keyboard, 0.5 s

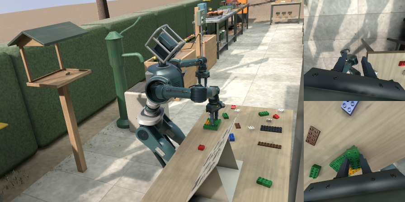R 331 843 1632, 0 100 -1, -76 0 -65, 31. L 348 783 2169, -1 100 0, 75 1 -67, 45. Base. Camera 917, -4 38 93, 99 10 0

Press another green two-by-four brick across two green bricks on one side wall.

R> d29 f14 w82 q21 x29
